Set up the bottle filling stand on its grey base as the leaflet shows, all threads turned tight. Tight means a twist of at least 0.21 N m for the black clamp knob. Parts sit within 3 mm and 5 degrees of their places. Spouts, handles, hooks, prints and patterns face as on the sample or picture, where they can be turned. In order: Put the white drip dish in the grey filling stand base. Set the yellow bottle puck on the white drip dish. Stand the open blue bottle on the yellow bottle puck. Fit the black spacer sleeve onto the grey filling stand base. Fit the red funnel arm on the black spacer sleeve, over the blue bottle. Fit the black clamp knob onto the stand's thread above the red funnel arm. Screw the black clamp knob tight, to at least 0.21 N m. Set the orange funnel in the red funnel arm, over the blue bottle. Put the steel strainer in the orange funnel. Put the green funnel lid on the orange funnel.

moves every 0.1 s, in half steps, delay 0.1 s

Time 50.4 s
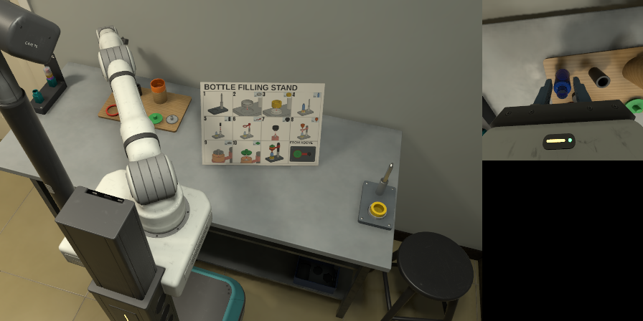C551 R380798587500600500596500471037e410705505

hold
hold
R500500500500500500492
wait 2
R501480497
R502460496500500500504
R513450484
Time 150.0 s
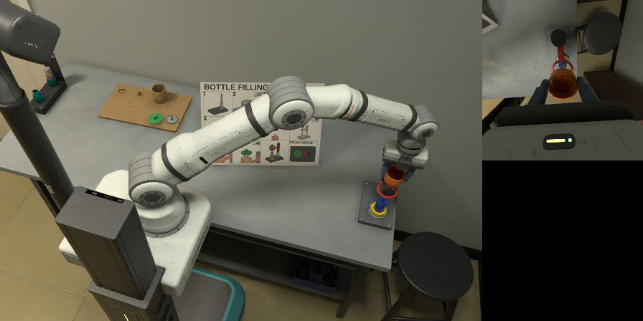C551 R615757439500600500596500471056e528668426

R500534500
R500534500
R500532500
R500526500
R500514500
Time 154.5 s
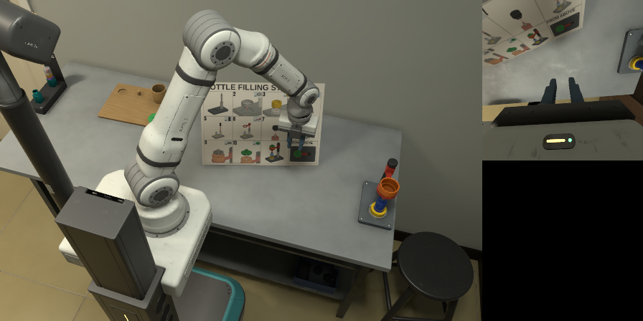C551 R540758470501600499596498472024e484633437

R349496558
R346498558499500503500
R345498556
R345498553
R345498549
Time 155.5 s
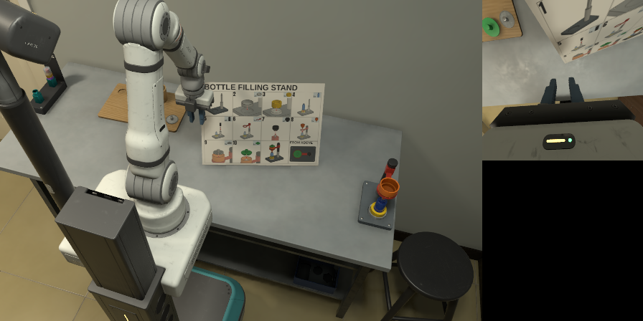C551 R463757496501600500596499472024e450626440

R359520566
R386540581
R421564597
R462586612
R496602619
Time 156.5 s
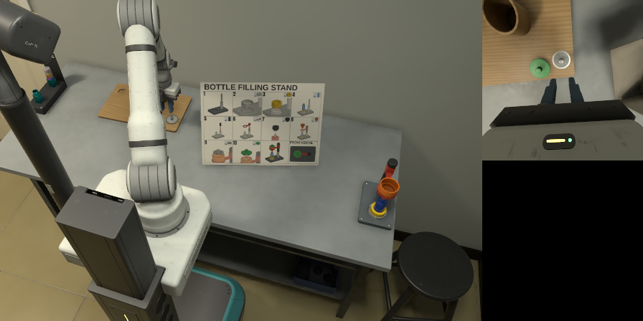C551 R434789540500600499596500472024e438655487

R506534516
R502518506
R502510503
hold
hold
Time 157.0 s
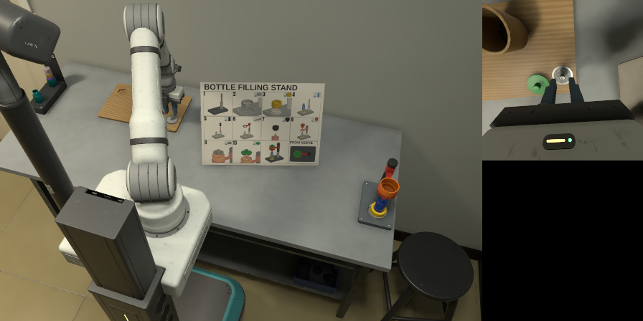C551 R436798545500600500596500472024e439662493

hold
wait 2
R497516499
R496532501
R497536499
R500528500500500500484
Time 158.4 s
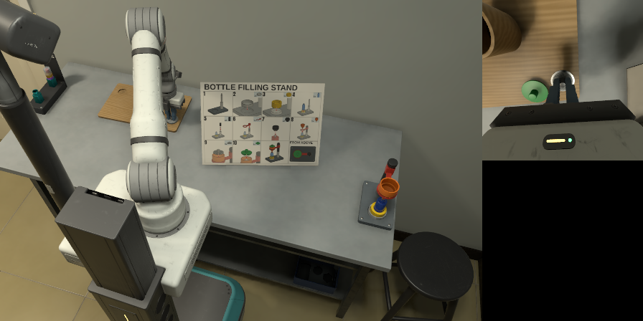C551 R435805545500600500596500472011e438668497

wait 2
R500482500
R501462497
R496440486
R492430470
R483422446
R477418424
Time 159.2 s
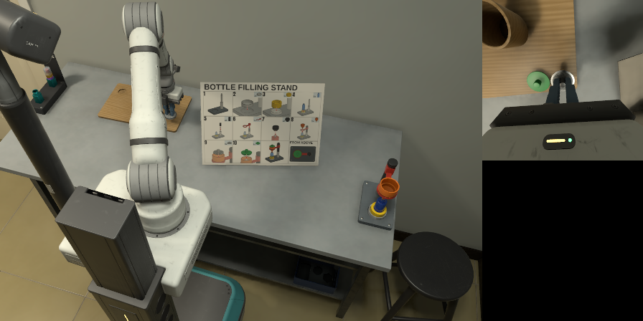C551 R434795543500600500596500472011e438659491

R474414407
R477412402
R492412399
R511416398
R544428401
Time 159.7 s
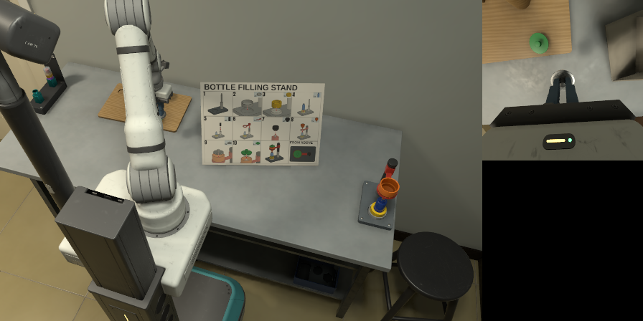C551 R430773521500600501596500472011e437638467

R577444410
R604466425
R618482440
R627492448
R632494452
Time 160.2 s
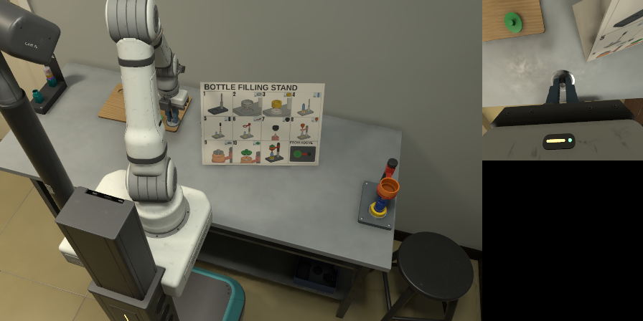C551 R449761499499600501596501472011e446627445

R633496454
R633496454
R633498454
R633496454
R633496454
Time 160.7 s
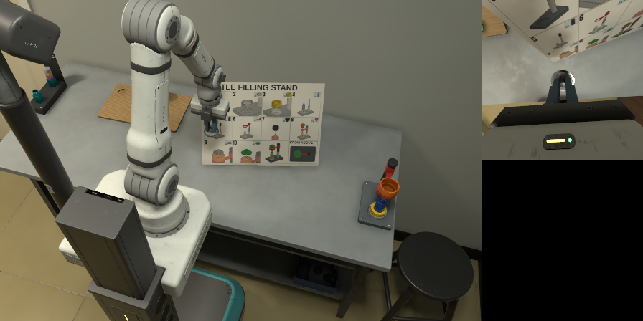C551 R481760487499600500596501472011e457626438

R633496454
R632498452
R635498453
R635498453
R635498453
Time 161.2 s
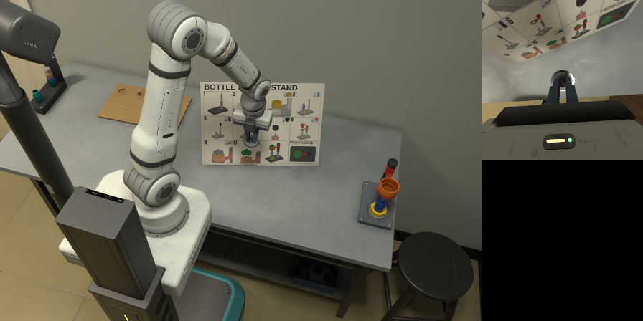C551 R514759475499600500596501472011e471628436

R632496452
R632496452
R635498453
R635498453501500497500
R633498451
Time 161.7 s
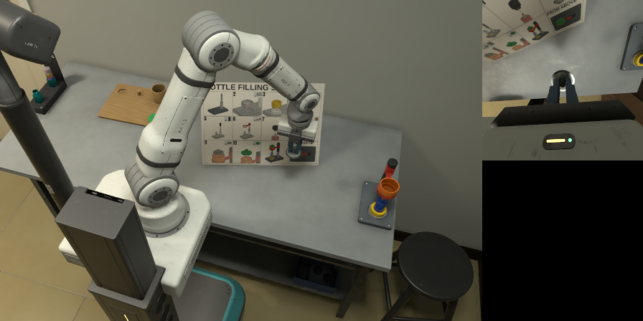C551 R546758464499600500596501472011e488634434

R632496452
R632498452
R632498452
R632498452
R630496453
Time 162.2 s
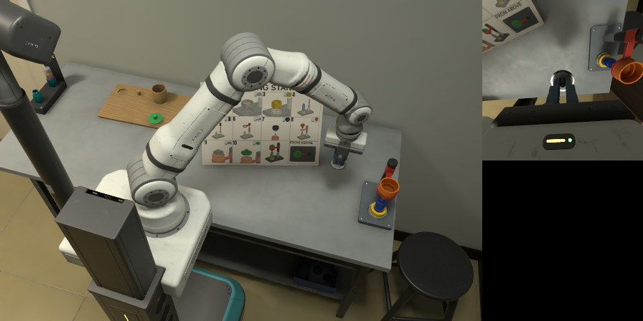C551 R579757452499600500596501471011e506645431

R626498454
R618500457
R596504464
R571510474
R540518485
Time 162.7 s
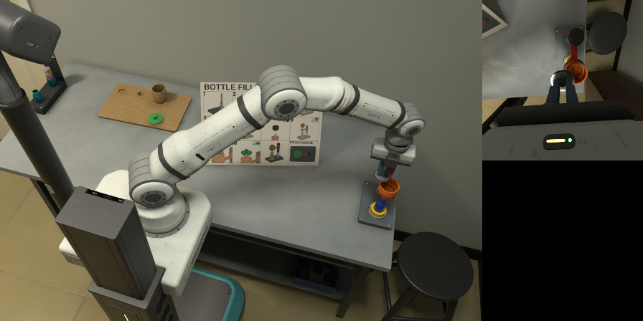C551 R609757441499600500596501471011e524663426

R517524493
R504520499
R503510501
hold
hold
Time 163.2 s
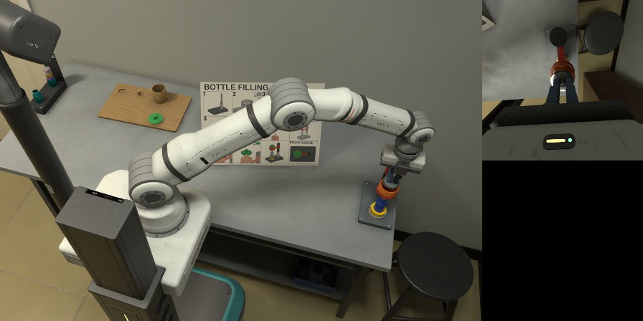C551 R615761439500600500596500471011e529669426

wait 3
R500502500
R500506500
R500510500
R500512500
R498512501
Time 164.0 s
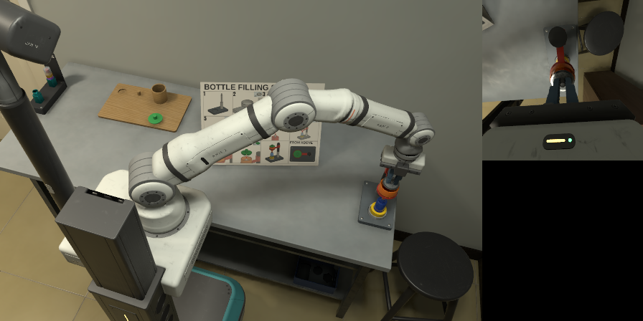C551 R615763439500600500596500471011e529670426

R498512501
R500512500
R500512500
R499512498
R499510498
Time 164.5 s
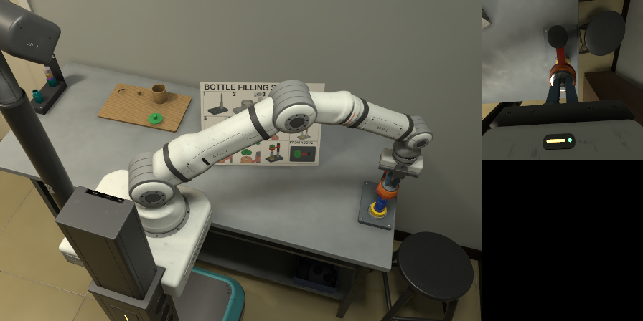C551 R615766439500600500596500471011e530671426

R500510500
R500512500
R500512500
R500512500
R500510500
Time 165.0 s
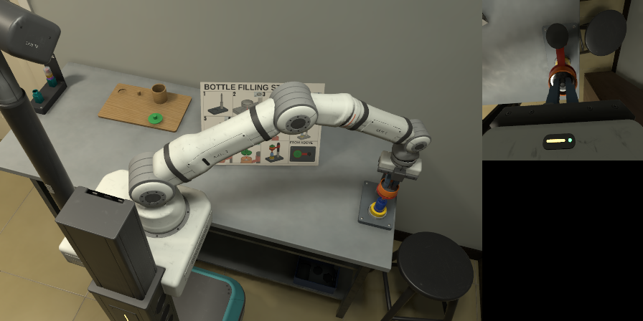C551 R615769439500600500596500471011e531672426

R500512500
R500508500
hold
hold
R500502500500500500510
R500502500500500500509
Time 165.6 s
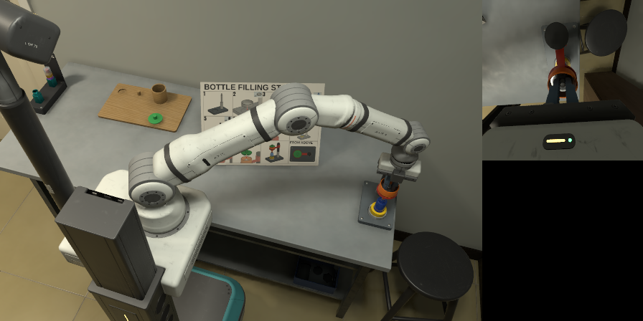C551 R615771439500600500596500471011e531673426

hold
hold
R499488498
R500470500
R496452501500500500512
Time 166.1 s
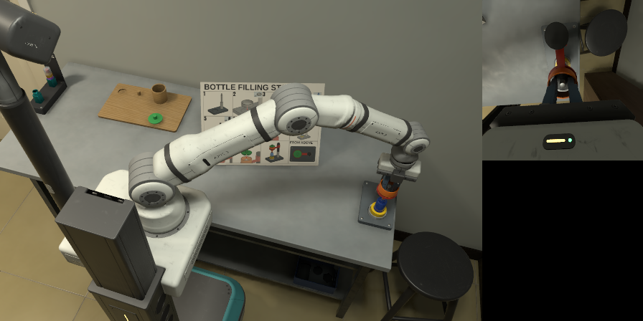C551 R615770439500600500596500471020e531673426

R489444505
R468454514
R442476525
R414494536
R391502547
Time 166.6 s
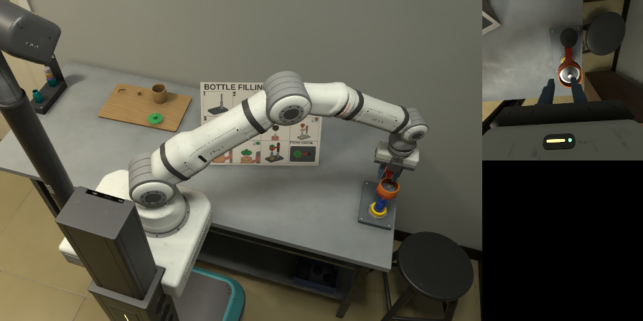C551 R609760441500600500596500471032e525663427

R376504552
R370504554
R368504555
R369504557
R371504555
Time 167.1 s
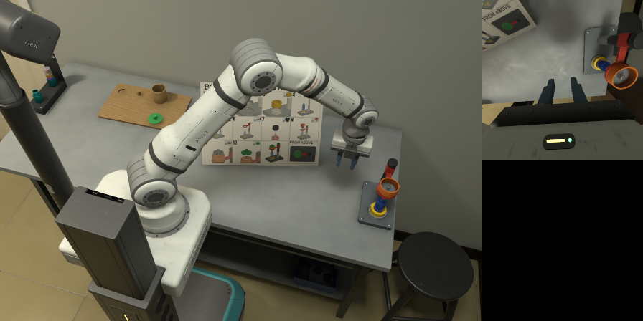C551 R578761454501600500596499471032e507646432

R370504554
R370504554
R369504557
R369504557
R368504555
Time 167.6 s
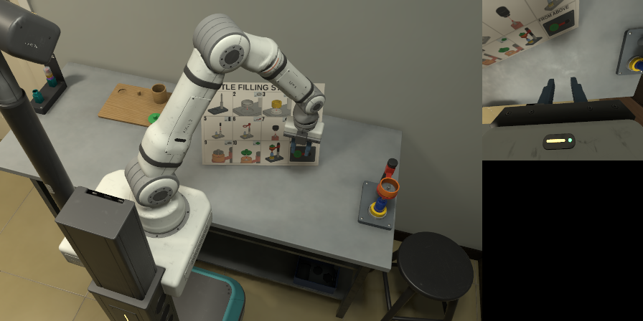C551 R545762468501600500596499471032e489636438

R369502552
R368502550
R368502550
R367502549
R365500547
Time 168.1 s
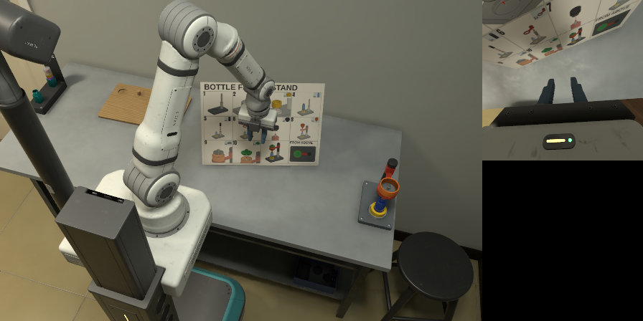C551 R511763481501600500596499472032e472630441

R363500544499500503500
R363500544
R365500543
R363500544
R364502546
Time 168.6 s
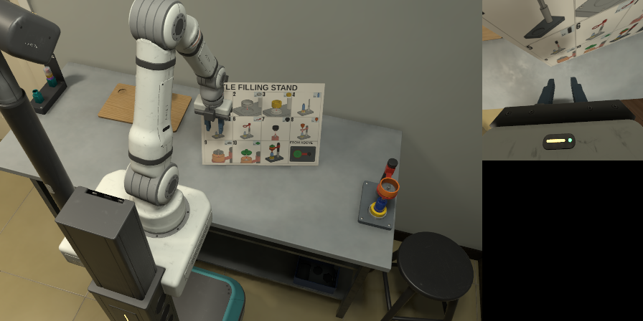C551 R477763492501600500596499472032e457628444

R367510553
R375520565
R384532578
R395542588
R409554597
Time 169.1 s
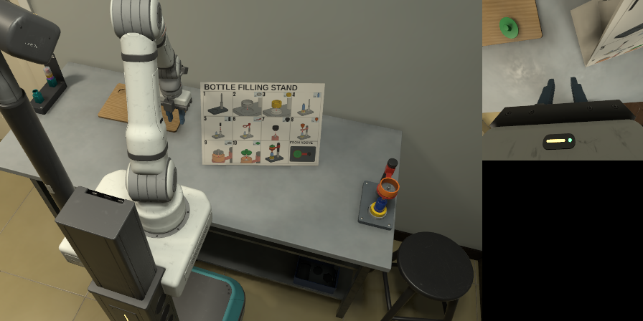C551 R445767506501600500596499472032e445631455

R422562606
R432570611
R439572611
R448570602
R457566589
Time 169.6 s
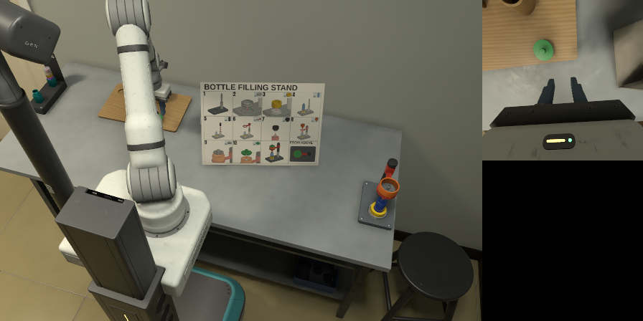C551 R426782532501600499596499472032e434648479

R470556563
R485544534
R496528515
R501518504
hold
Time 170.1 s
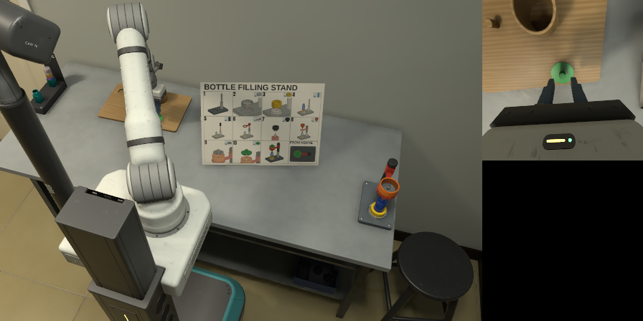C551 R419795545500600500596500472032e429662491

R500504500
hold
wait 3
R501516502
R502534503
R501540502
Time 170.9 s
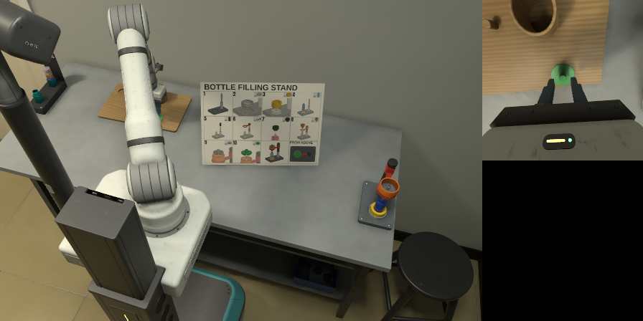C551 R419797545500600500596500472032e429663492

R500530500500500500479
R499518498
R500510500
hold
hold
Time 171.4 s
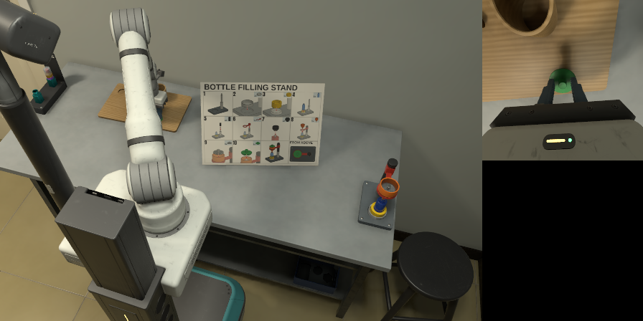C551 R419804546500600500596500472032e429668496

hold
hold
hold
hold
R500500500500500500494
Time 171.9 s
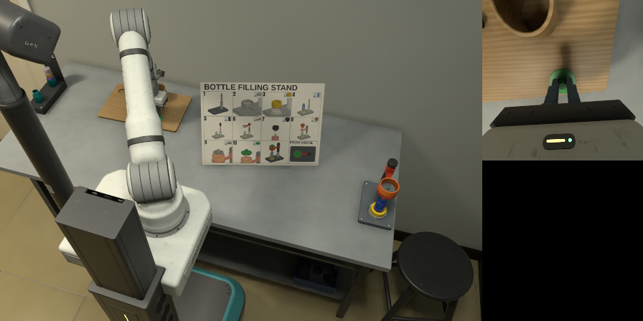C551 R419804546500600500596500472015e429668496

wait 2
R500480500
R502458496
R509442482
R519440461
R532432437
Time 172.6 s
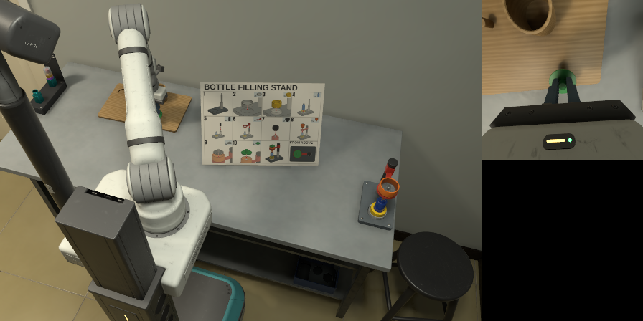C551 R421796544500600500596500472015e430663492

R542422416
R549416404
R552416402
R561420404
R571424404
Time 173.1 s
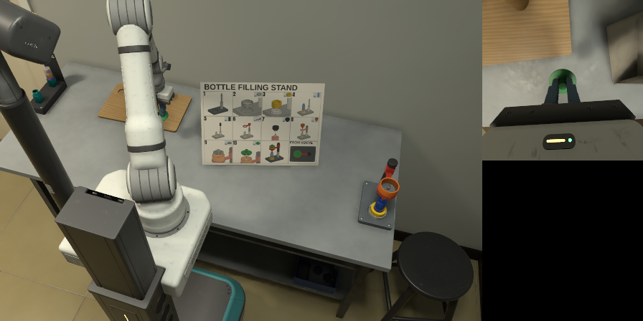C551 R432776522500600501596500472015e437642473

R583432408
R593442413
R608456420
R618466428
R626478440
